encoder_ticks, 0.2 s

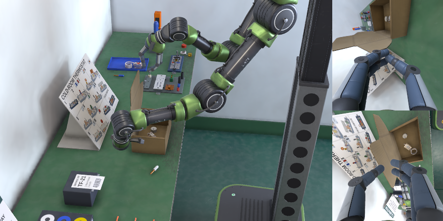R joints -43 27 102 -43 -86 -135, 584 106 1160, 32 2 -95, -92 25 -31, 14, tips 0 -16 145, 12 15 147, -12 16 147. L joints 32 34 55 22 -90 -121, 616 380 977, 14 -86 -49, 12 51 -85, 0, tips 0 3 144, 12 -5 146, -12 -5 146. Torso joints 739. Base. Camera 170 1815 2068, 16 -82 -54, -98 -19 0
1560,2359,3204,1564,1070,511,14,0,-16,145,12,15,147,-12,16,147,2416,2436,2678,2300,1020,677,0,0,3,144,12,-5,146,-12,-5,146,739,0,0,2048

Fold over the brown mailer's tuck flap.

1596,2418,3111,1592,1097,513,5,0,-11,145,12,10,147,-12,11,147,2416,2435,2679,2301,1019,676,1,0,3,144,12,-3,146,-12,-3,146,739,0,0,2048
